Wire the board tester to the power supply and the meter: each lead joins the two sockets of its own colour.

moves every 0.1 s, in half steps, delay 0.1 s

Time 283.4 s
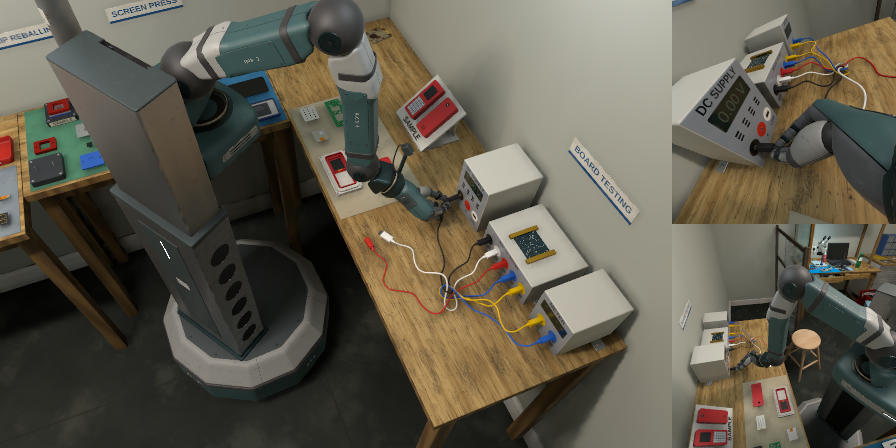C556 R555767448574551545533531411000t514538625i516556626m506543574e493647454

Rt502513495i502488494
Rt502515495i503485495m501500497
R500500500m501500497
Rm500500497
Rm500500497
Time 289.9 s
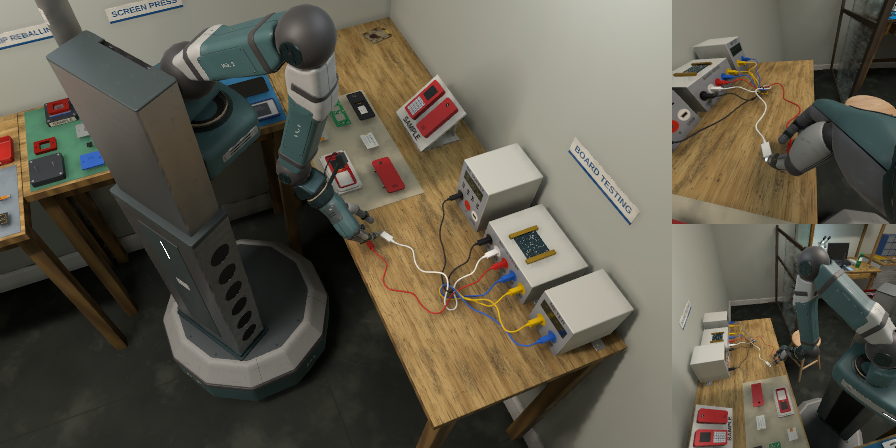C556 R511765429565571527521517404011t515529624i515565625m507543574e481639435

R517524505500496500500
R516534507
R509534505500498500500
R509524514500496500500
R513512521500492500500
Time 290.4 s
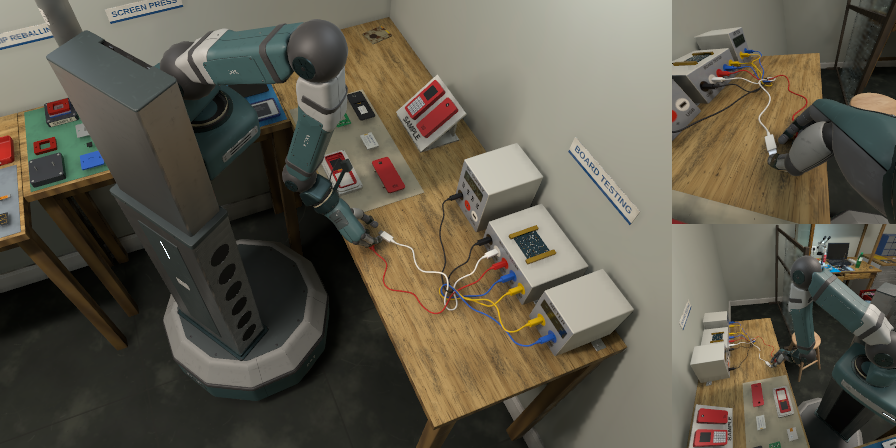C556 R514773431564571529524517405011t515529624i515565625m507543574e486646436

R519504526500492500500
R523502525500490500500
R527500523500490500500
R532500519501492501500i500501501
R530500515501494501500i500502501
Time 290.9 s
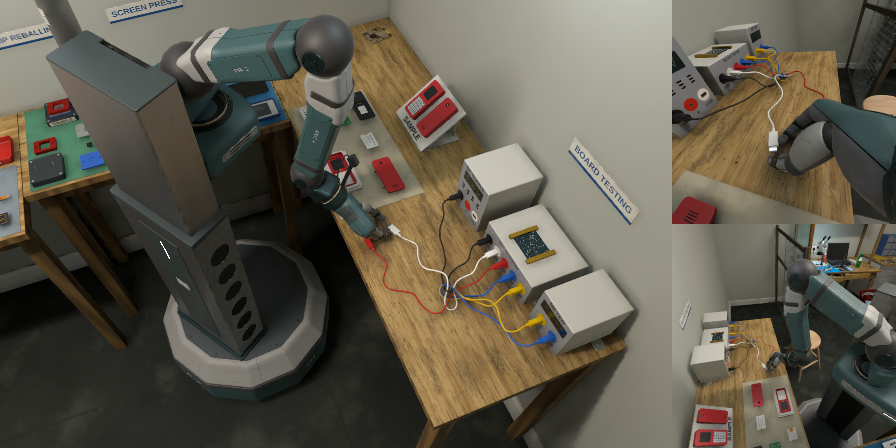C556 R520773437562571534532517407010t515529624i515564625m507543574e488646441

R523498511500496500500
R513488507500496500500
R503478503496496502500
R501476499487486507500
R506480497476476513500i500499499
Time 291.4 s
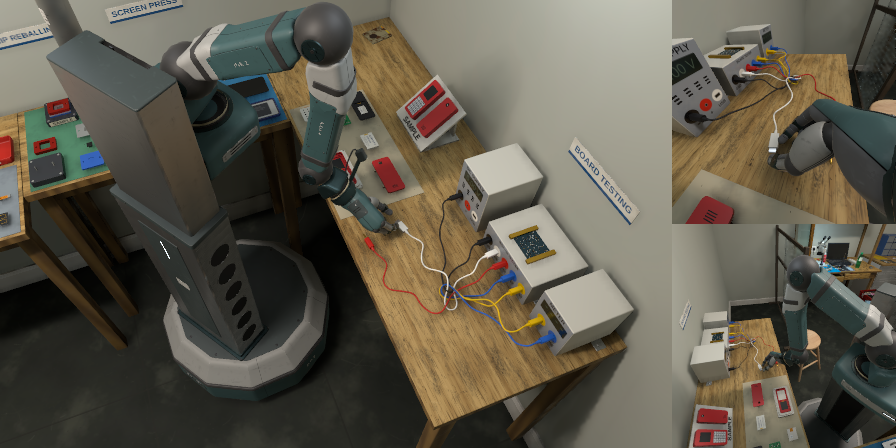C556 R523770439559572535536516408011t515528624i515566626m507543574e487643443

R508484497469468518500
R510488496468464519500
R511490497468462519500
R511490497468460519500
R510490498468460519500
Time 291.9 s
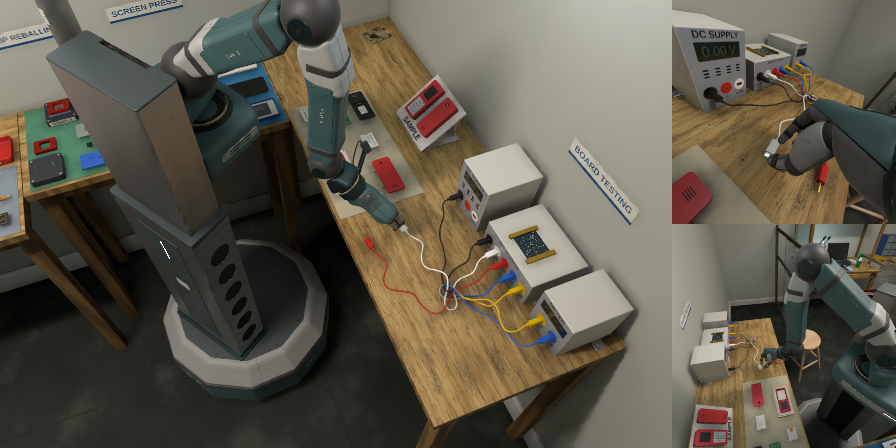C556 R525767437533591525565498424011t515528624i515565625m507543574e482633446

R510492498468460519500
R510492498468458519500
R510492498468458519500
R511490500468456516500
R510492501468456516500
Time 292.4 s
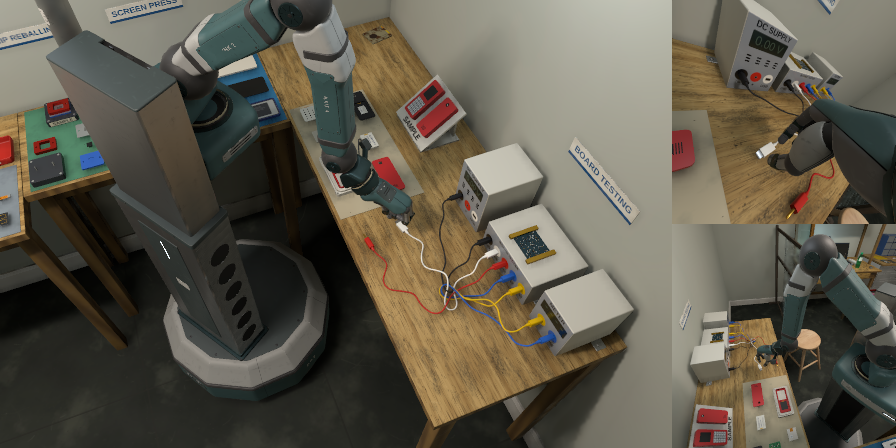C556 R526765436512599507587493452011t515528624i515565625m507543574e479629448

R508494500469456518500
R507494501471456516500
R507494501475462515500
R504496501480470512500
R503498500489484506500
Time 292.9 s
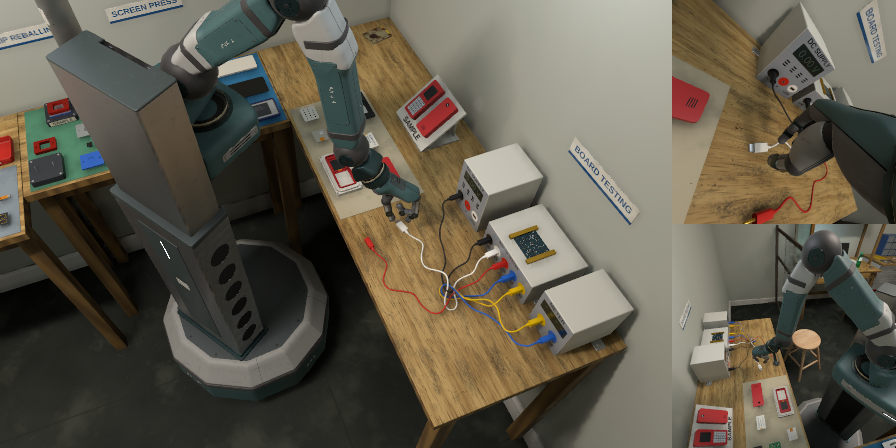C556 R528764435499598481600499492011t515528624i515565625m507543574e478626451

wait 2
R499500501500500500500
hold
Rt500496501i499507502
Rt500484503i499520503
Rt500470501i500531501
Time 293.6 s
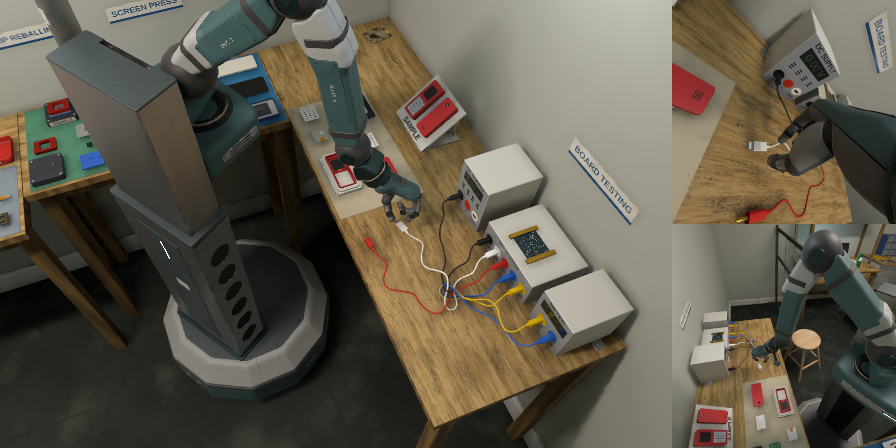C556 R528763435499598479600500495014t515527625i515568626m507543574e478626451

Rt500465498i500533497
Rt500473496i501523496
hold
hold
hold
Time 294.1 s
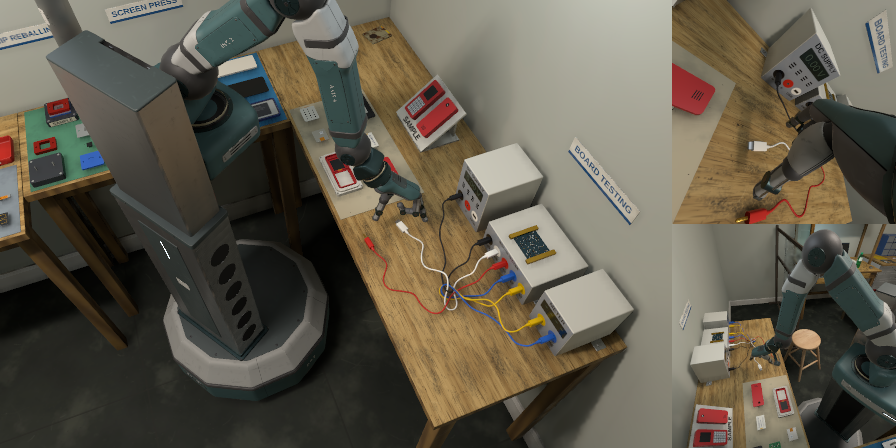C556 R528763435499598479600500495071t515488623i515604624m507543574e478626451

hold
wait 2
R503502500496494499500t500515501i499488501
R503504500489488497500t501516501i500487501
R503510500482478496500t500514499i500487500
R503514503474472495500t500509494i500489490
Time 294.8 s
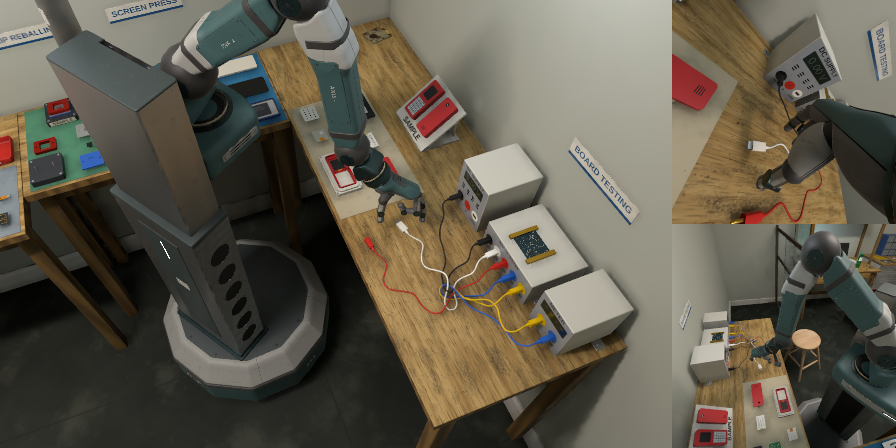C556 R529764435503596472600498504050t515503624i515591625m507543574e479628451

R503518503470468494500t500511487i500488483
R504518504467466494500t501511484i501489484
R504516504467468494500t501510487i502491490
R503516503467470494500t500508494i500498499
R503512500474478495500t499502499i500499499m500500499
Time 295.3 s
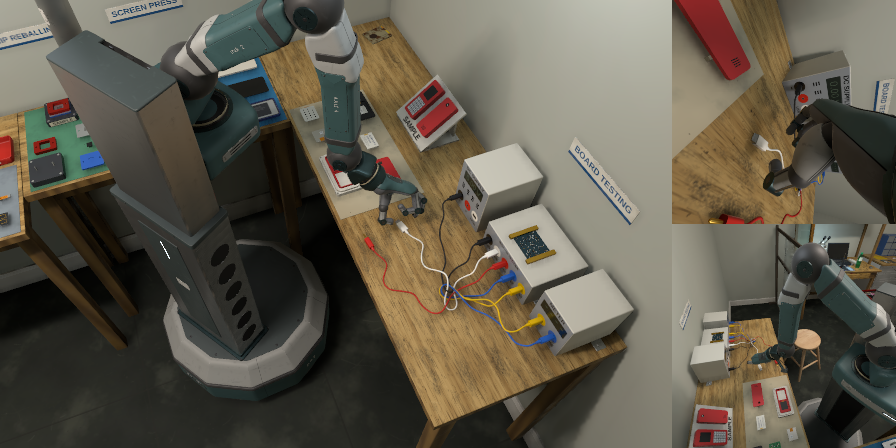C556 R530768434518585450595498531028t516517608i516576608m507543574e484633451

R503508500484486496500t500505499i500495500m499500500
R501504501493494499500i501494499
Rm500500501
Ri501497500
R500500500500500500500i500498500
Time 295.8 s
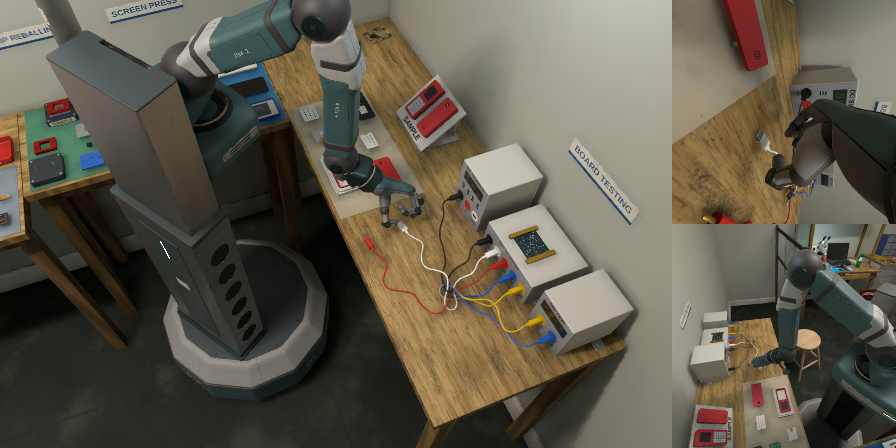C556 R531769434525579444592500540018t516523606i517569608m506543575e487637451

Rt501501500i500499500
Rt501500500i500498500m500500499
Rt501503499i501496498m500500498
Rt500501500i500501500m500501500
Ri500501500m500500501
Rm500500501
hold
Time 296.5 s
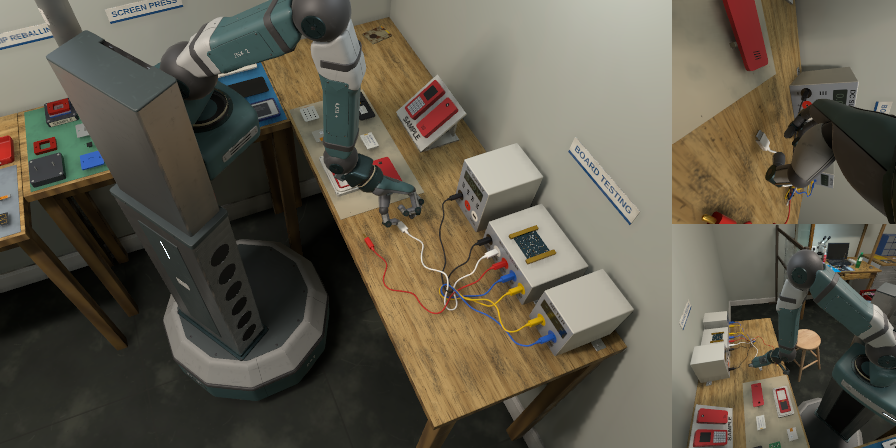C556 R531769434525579444592500540017t517525606i517569607m506543574e487638451

hold
R500506500
R500514500
R500522500
R499526499
R499524499
R500520500
